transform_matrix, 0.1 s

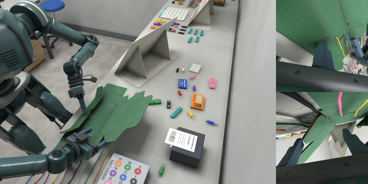R 507 -177 843, 31 86 -40, -94 34 1, 86. L 395 -56 837, 38 -51 -77, 37 -68 63, 0. Base. Camera 780 -634 1558, -16 72 -68, 98 22 0
right matrix: -0.141 -0.941 0.309 0.507 -0.371 0.340 0.864 -0.177 -0.918 0.007 -0.397 0.843; gripper: 0.086
left matrix: 0.851 0.367 0.375 0.395 0.520 -0.683 -0.513 -0.056 0.068 0.632 -0.772 0.837; gripper: 0.000
base: 0.000 0.000 0.000

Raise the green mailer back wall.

right matrix: -0.114 -0.960 0.257 0.506 -0.361 0.281 0.889 -0.173 -0.925 0.008 -0.379 0.858; gripper: 0.046
left matrix: 0.851 0.375 0.367 0.395 0.521 -0.686 -0.508 -0.056 0.061 0.624 -0.779 0.830
